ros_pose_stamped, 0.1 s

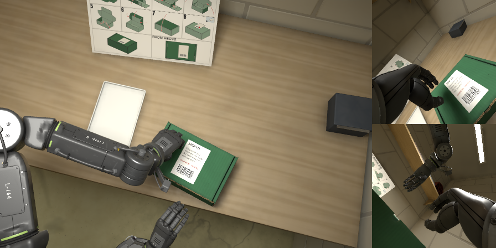R 326 -25 951, 91 -34 -26, 29 5 96, 24, tips 13 21 104, 17 57 106, 4 57 105, -11 58 102, -23 60 92. L 464 38 999, 8 -3 -100, -94 33 -9, 29, tips 12 -18 104, 19 -59 106, 3 -60 106, -11 -60 103, -24 -61 92. Base. Camera 218 -82 2043, 30 10 -95, 33 -94 0
right_pose: {position: {x: 0.3257, y: -0.0248, z: 0.9506}, orientation: {x: 0.616, y: 0.498, z: 0.312, w: 0.525}}
right_gripper: {position: 0.0240}
right_thumb: {thumb_x: 0.0128, thumb_y: 0.0208, thumb_z: 0.1043}
right_index: {index_x: 0.0174, index_y: 0.0574, index_z: 0.1056}
right_middle: {middle_x: 0.0038, middle_y: 0.0572, middle_z: 0.1049}
right_ring: {ring_x: -0.0106, ring_y: 0.0576, ring_z: 0.1017}
right_little: {little_x: -0.0233, little_y: 0.0597, little_z: 0.0915}
left_pose: {position: {x: 0.4640, y: 0.0380, z: 0.9992}, orientation: {x: -0.578, y: 0.815, z: -0.037, w: 0.024}}
left_gripper: {position: 0.0286}
left_thumb: {thumb_x: 0.0121, thumb_y: -0.0183, thumb_z: 0.1043}
left_index: {index_x: 0.0191, index_y: -0.0595, index_z: 0.1059}
left_middle: {middle_x: 0.0034, middle_y: -0.0597, middle_z: 0.1057}
left_ring: {ring_x: -0.0108, ring_y: -0.0605, ring_z: 0.1029}
left_little: {little_x: -0.0235, little_y: -0.0615, little_z: 0.0919}
base: {forward: 0.0000, left: 0.0000, turn_left: 0.000}

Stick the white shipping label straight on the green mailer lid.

right_pose: {position: {x: 0.3258, y: -0.0243, z: 0.9505}, orientation: {x: 0.616, y: 0.498, z: 0.311, w: 0.525}}
right_gripper: {position: 0.0243}
right_thumb: {thumb_x: 0.0127, thumb_y: 0.0209, thumb_z: 0.1043}
right_index: {index_x: 0.0174, index_y: 0.0567, index_z: 0.1054}
right_middle: {middle_x: 0.0039, middle_y: 0.0573, middle_z: 0.1054}
right_ring: {ring_x: -0.0106, ring_y: 0.0577, ring_z: 0.1017}
right_little: {little_x: -0.0229, little_y: 0.0595, little_z: 0.0913}
left_pose: {position: {x: 0.4870, y: 0.0994, z: 1.0139}, orientation: {x: -0.579, y: 0.814, z: -0.036, w: 0.025}}
left_gripper: {position: 0.0361}
left_thumb: {thumb_x: 0.0119, thumb_y: -0.0152, thumb_z: 0.1041}
left_index: {index_x: 0.0188, index_y: -0.0638, index_z: 0.1055}
left_middle: {middle_x: 0.0034, middle_y: -0.0629, middle_z: 0.1051}
left_ring: {ring_x: -0.0108, ring_y: -0.0640, ring_z: 0.1025}
left_little: {little_x: -0.0229, little_y: -0.0657, little_z: 0.0921}
base: {forward: 0.0001, left: 0.0001, turn_left: 0.000}
